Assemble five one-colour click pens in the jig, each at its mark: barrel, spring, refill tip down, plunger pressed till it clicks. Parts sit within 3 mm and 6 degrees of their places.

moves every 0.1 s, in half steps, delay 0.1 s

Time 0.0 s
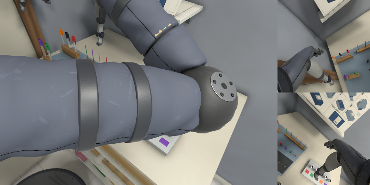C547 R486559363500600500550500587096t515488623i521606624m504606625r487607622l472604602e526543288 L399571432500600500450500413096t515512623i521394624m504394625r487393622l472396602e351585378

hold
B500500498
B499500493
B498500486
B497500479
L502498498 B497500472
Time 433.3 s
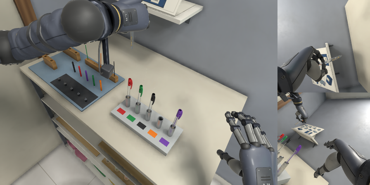C547 R565593303494542590497409542096t515488623i521606624m504606625r487607622l472604602e550567180 L499555370486546587404515477000t517463606i519447607m507456565r490458557l478459552e417570349

L490520518467478497500
L487520520469478496500
L485522524469480498500
L484520527469480498500
L480520529469480498500
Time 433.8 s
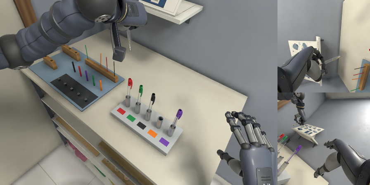C547 R565593303494542590497409542096t515488623i521606624m504606625r487607622l472604602e550567180 L496561375473568568410507458000t517463606i519447607m507456565r490458557l478459552e421571347

L478522531469480496500
L478520530478476491500
L478518528490472487500
L476516530496472486500
L471518535498472486500
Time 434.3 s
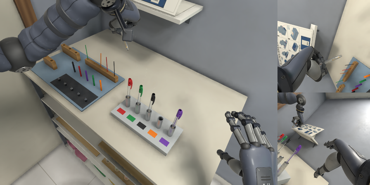C547 R565593303494542590497409542096t515488623i521606624m504606625r487607622l472604602e550567180 L490567382466582547422504438000t517463606i519447607m507456565r490458557l478459552e422573346

L467518539498472484500
L462520544496470484500
L460520546496470484500
L460520544498472486500
L462520544498472486500
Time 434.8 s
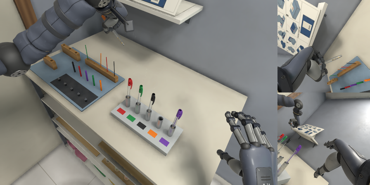C547 R565593303494542590497409542096t515488623i521606624m504606625r487607622l472604602e550567180 L480572393468588535442511419000t517463606i519447607m507456565r490458557l478459552e417576345

L462518544498472484500
L462520544496472484500
L462520544496472486500
L462520544498472486500e484500502
L462520542498472486500
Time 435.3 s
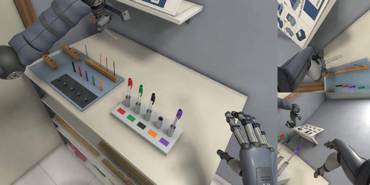C547 R565593303494542590497409542096t515488623i521606624m504606625r487607622l472604602e550567180 L470578404472593524467514407000t517463606i519447607m507456565r490458557l478459552e413578344

L460520542498472486500
L462520544496472486500
L462520544496472484500
L462518542498472484500
L462520542498474486500
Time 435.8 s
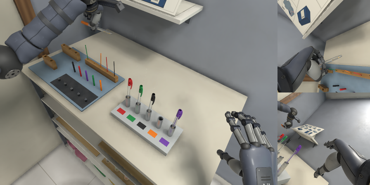C547 R565593303494542590497409542096t515488623i521606624m504606625r487607622l472604602e550567180 L461584415481597514495513401000t517463606i519447607m507456565r490458557l478459552e410578344

L462518542498474486500
L462518542498472486500
L461518540496472486500
L463520540496474486500
L463520540498474486500
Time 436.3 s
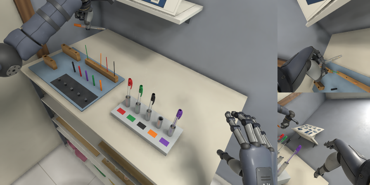C547 R565593303494542590497409542096t515488623i521606624m504606625r487607622l472604602e550567180 L451589426491599507521508403000t517463606i519447607m507456565r490458557l478459552e410577345

L467518535498474486500
L470516531498474486500
L477516526498474486500
L481522521496474488500
L477546526499482492500
